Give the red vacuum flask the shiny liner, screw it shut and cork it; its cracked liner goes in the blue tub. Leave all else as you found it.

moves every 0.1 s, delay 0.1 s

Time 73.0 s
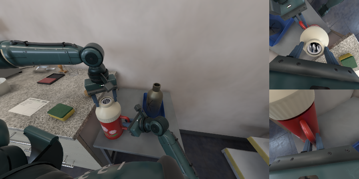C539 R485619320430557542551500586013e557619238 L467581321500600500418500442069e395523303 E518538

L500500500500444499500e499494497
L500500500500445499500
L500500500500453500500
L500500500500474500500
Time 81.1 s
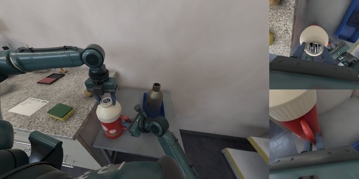C539 R485619319430558542551500586013e557620237 L467582322500600500599500485057e394530305 E518538

hold
hold
L500500500500500500500
hold
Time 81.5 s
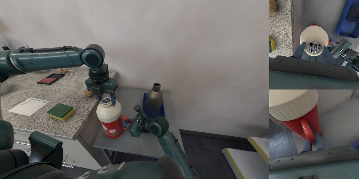C539 R484619319430558542551499586013e557620237 L467582322500600501598500480057e395530305 E518538

hold
hold
L500500500500500500500
hold
hold
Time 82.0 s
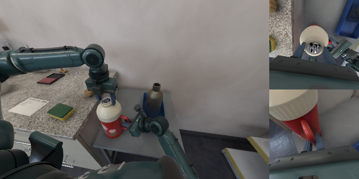C539 R484619319430558541550500586013e557619238 L467582322500600500598500481057e395531305 E518538

hold
hold
L500500500500500500521
hold
R500500501
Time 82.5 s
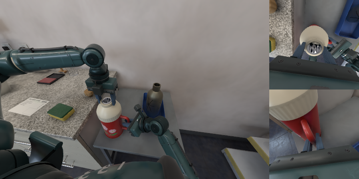C539 R485619319430558541550500586013e557619238 L467582322500600500598500481064e395531305 E518538

L500500500
hold
hold
L500496499500502500500
L500487498500505500500
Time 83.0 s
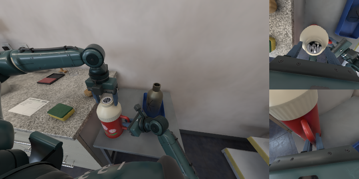C539 R485619320430558541551500586013e557619238 L467582322500600500598500481078e395530305 E518538

L496478501500504500496
L486472511
L475473521
L467479529
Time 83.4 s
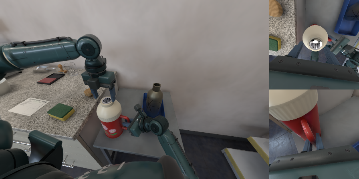C539 R484619320430558541551500586013e557619238 L463572325500600501597500476074e392529302 E518538

L463488532
L461497534
L461505534e490505489
L462512532e492505491
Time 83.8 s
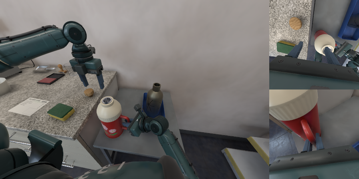C539 R485619320430558541551500586013e557619238 L448568338500600500597499476074e387532297 E518538

L466518529
L472524525
L479524519
L488520512
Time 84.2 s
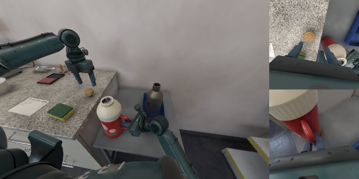C539 R485619320430558541551500586013e557619238 L434576350500600500597500476074e385536295 E518538

L495513505
L498506502
hold
hold
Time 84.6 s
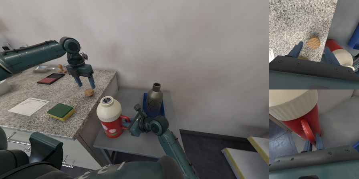C539 R485619320430558541551500586013e557619238 L432581352500600500597500476074e385537295 E518538

hold
L501508499
L500515499500500500492
L500519500
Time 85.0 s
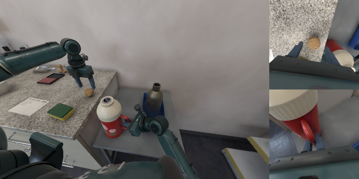C539 R485619320430558541551500586013e557619238 L432584352500600500597500476069e384538295 E518538

L500519500
L500516500
L500510500
L500505500
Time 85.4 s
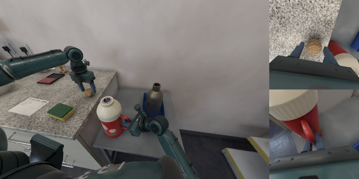C539 R485619320430558541551500586013e557619238 L432591352500600500597500476066e384539295 E518538

hold
hold
L500499500500500500469
hold
hold
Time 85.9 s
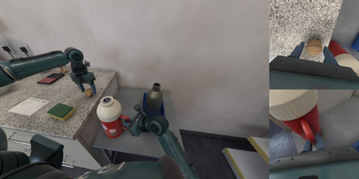C539 R485619320430558541551500586013e557619238 L432591352500600500597500476062e384539295 E518538

hold
hold
hold
hold
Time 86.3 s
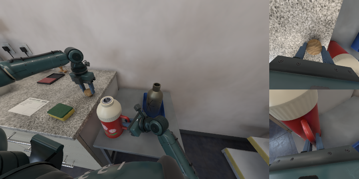C539 R485619320430558541551500586013e557619238 L432591352500600500597500476048e384539295 E518538

hold
L501491500
L504480497
L513471490
L521466482
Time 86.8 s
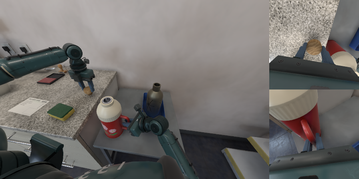C539 R485619320430558541551500586013e557619238 L434583350500600500597500476048e384538295 E518538

L527465477e505486504
L530468474
L533472472
L534476470
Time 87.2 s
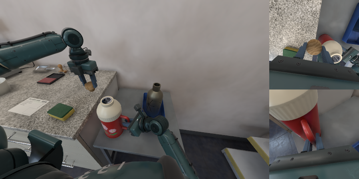C539 R485619320430558541551500586013e557619238 L447569339500600501597500476048e387532298 E518538

L536482469
L537488469
L534498471e514487511
L529506475e513490510
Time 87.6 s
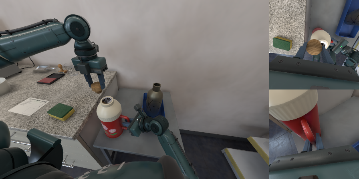C539 R484619320430558541551500586013e557619238 L462564326499600501597501476048e393527303 E518538

L520511483e509495507
L512512491
L504508497
L501503499
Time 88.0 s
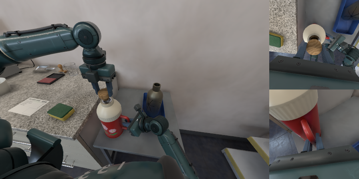C539 R485619320430558541551500586013e557619238 L468568321500600500597500476048e396526305 E518538

hold
hold
L500503504
L499507506
L500509505
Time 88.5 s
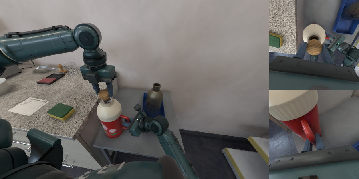C539 R485619320430558541551500586013e557619238 L468569322500600500597500476048e396526305 E518538

L500509503
L500510501500502500500
L500511500500504500500
L500511500500508500500
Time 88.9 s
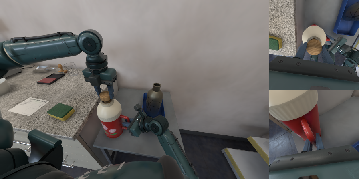C539 R485619320430558541551500586013e557619238 L468574323500600500597500474048e396528305 E518538

L500512500500513500500
L500513500500517500500
L500513500499519500500
L500513500499520500500
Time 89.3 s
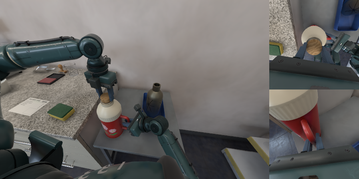C539 R485619320430558542551500586013e557619238 L468575323500600501590500456048e395530306 E518538

L499514500499520500500
L499514499499518501500e499503500
L499513499499515501500e500501500
L499514499499510501500
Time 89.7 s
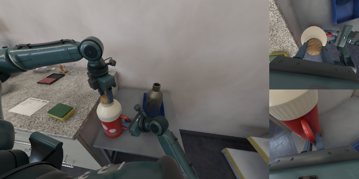C539 R484619320430558542551500586013e557619238 L468577323501600501576500434048e395530306 E518538

hold
hold
L499507500
R500500501500500501537 L499501500498501501527
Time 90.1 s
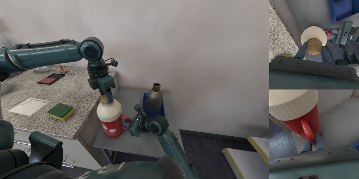C539 R484619320430558542551500586013e557620238 L468577323501600501572500431048e395530306 E518538

L499500500
hold
L500500499500501500500
hold
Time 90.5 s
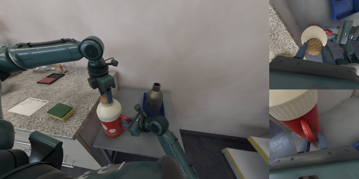C539 R485619320430557542551500586035e557619238 L468577323500600500572500430049e395530306 E518538

hold
hold
hold
R501500499 L500499500500500500535
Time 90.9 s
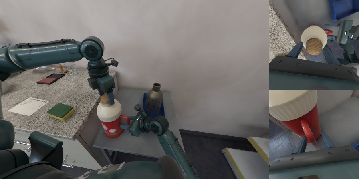C539 R485619320429557542551500586050e557619238 L468577323500600500571500430075e395530306 E518538

R506495496 L500492500
R513489492500500500510 L500483500
R522482487 L500472500
R528478484 L500464500
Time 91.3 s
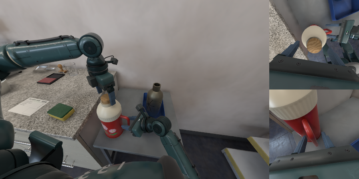C539 R488616317430557542551500586060e560620236 L468572323500600500571500430106e396528305 E518538

R528477483 L500464500
R525479485500499500500 L500468500e505485499
R519484489 L500476500
R512490493 L500485500
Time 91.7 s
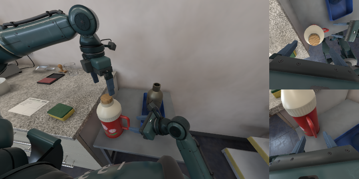C539 R500607311429557542551500586060e567620234 L467557323500600500571500430110e398522305 E518538

R505496497 L500493500
hold
R500500500
hold
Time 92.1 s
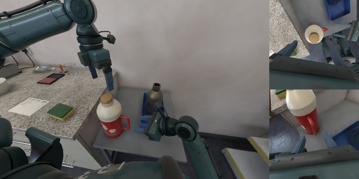C539 R502605309429557541551500586060e568620234 L468554323500600500571500430110e398521305 E518538

hold
hold
hold
hold
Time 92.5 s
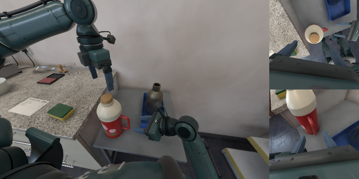C539 R502605309429557541551500586060e568620234 L468554323500600500571500430110e398521305 E518538

hold
hold
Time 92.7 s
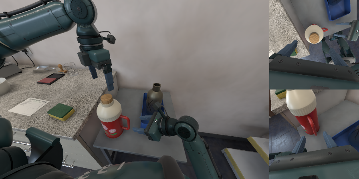C539 R502605309429557541551500586060e568620234 L468554323500600500571500430110e398522305 E518538

hold
hold
hold
hold
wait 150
done
